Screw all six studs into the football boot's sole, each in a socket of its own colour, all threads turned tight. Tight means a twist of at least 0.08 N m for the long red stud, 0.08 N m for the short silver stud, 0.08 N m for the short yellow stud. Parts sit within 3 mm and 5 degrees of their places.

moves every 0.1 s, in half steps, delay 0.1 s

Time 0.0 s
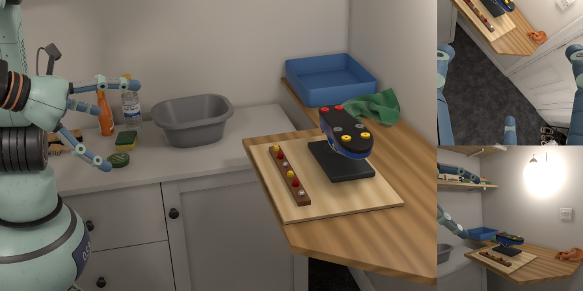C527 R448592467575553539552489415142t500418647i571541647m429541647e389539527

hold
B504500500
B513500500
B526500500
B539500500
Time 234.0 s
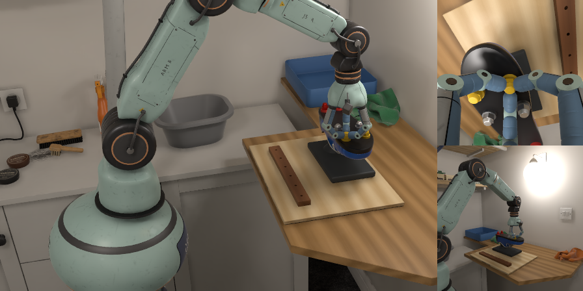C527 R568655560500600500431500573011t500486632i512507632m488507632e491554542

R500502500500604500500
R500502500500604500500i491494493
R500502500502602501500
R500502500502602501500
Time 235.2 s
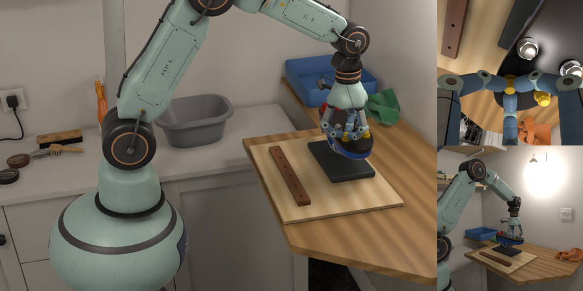C527 R568656560500600500600500499011t500486632i512507632m488507632e491554542

R498502499500588500500
R498502499500556500500
R498502499501534498500
R498502499501528498500
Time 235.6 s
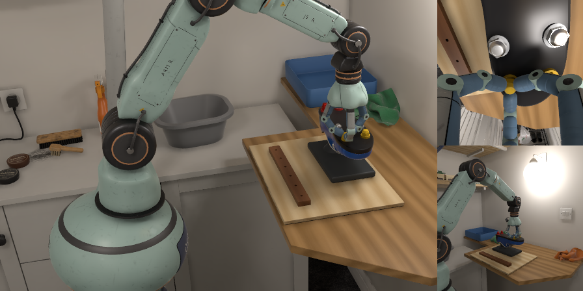C527 R568656560500600500586500448011t500486632i512507632m488507632e492555543

R500502500500526500500
R499502502500528500500
R497502501500528500500
R498502499500526500500
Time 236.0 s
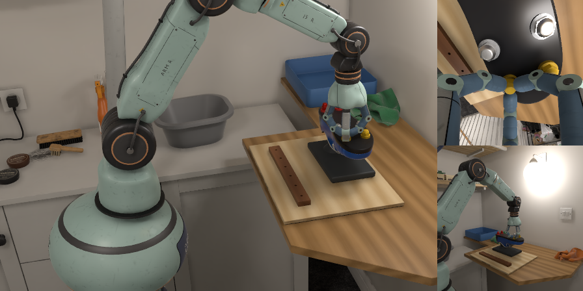C527 R568656560500600500573500431011t500486632i512507632m488507632e491554542

R500502500500526500500
R500502500500528500500
R500502500500524500500
R499502502500516500500t500507496i489494492m510493492
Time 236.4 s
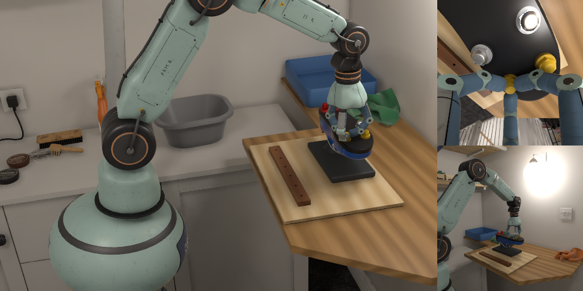C527 R568656559500600500555500416011t500486632i512506632m489507632e491554542

R499502502500510500500
R500502500500508500500
R500502500500508500500
R499502502500510500500
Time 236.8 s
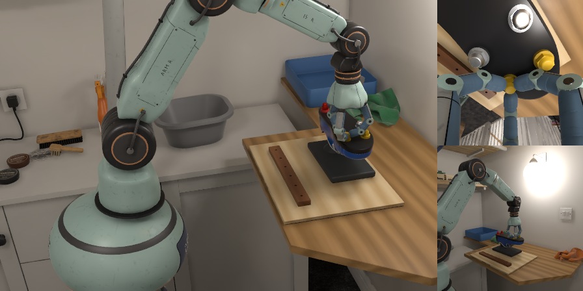C527 R568656559500600500549500413011t500486632i512506632m489507632e491554542

R500500500500498500500
hold
hold
hold
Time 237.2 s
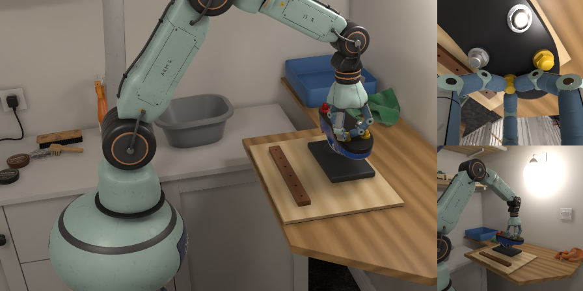C527 R568656559500600500548500412011t500486632i512506632m489507632e491554542

hold
R500498500500498500500t500504498i493496495m506495496
R500496500500496500500t500501499i499499499m501499499
Rt500498500i502501500m499501500
Rt500496500i504502500m497502500
hold
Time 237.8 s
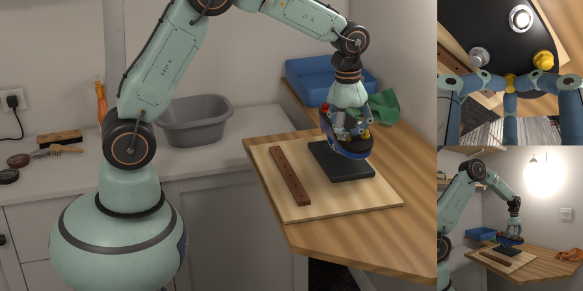C527 R568655559500600500550500413012t500486632i512506632m488507632e491554542

Rm497502500
R500498500t500496500i503502500m496502500
R500490500i503502500m496502500
R498476499
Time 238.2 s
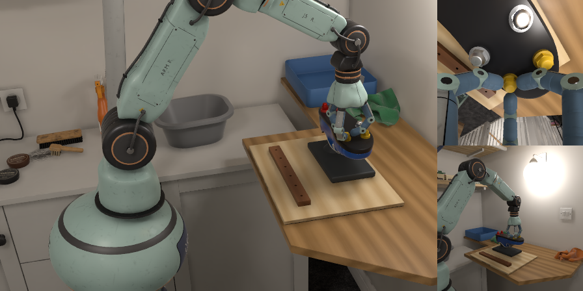C527 R568655559500600500550500413020t500482632i516508632m485509632e491554542

R496458500
R492442498t500495500i505503500m495503500
R482424496504500493500t500488502i510507502m489506502
R468414493504500484500
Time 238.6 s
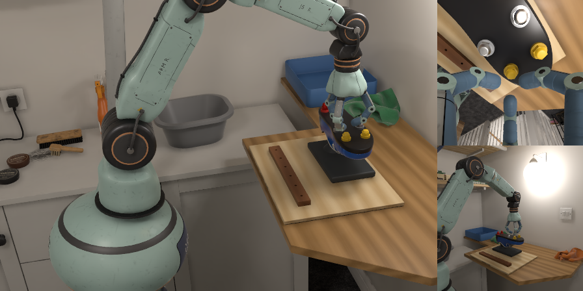C527 R567648559500600500550500413026t500479632i518510632m482511632e487552542

R448412487506500474500t500493501m493504501
R436422486507500468500
R432442484508500466500
R436464486508500466500i501500500
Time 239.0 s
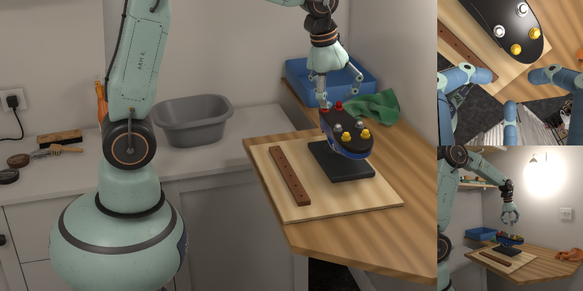C527 R557628557519598504549494413049t500467634i528516634m472516634e464542537

R448482487507500472500
R464494491505500480500
R482500496503500490500
R496500500
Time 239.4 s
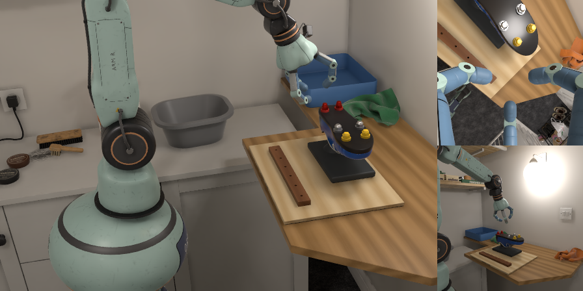C527 R547623555538592508547488413049t500467634i528516634m471517634e441538532

R502500501500500500500
hold
hold
hold
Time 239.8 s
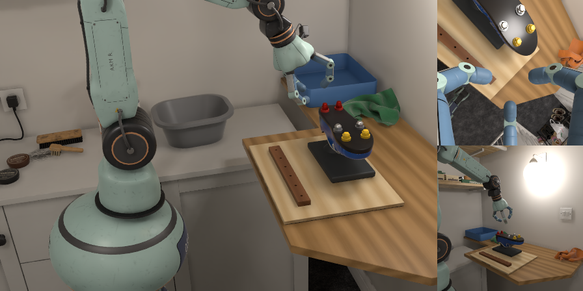C527 R546623555541591509547487413050t500467634i528516634m471517634e439538531

hold
hold
hold
hold
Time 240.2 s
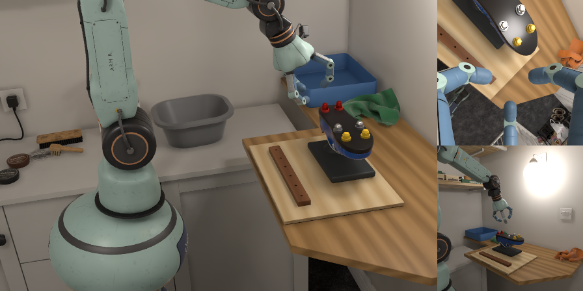C527 R546623555541591509547487413050t500467634i528516634m471517634e439538531

hold
hold
hold
hold
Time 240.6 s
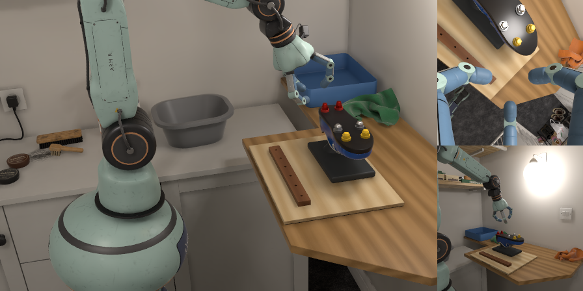C527 R546623555541591509547487413050t500467634i528516634m471517634e439538531

done
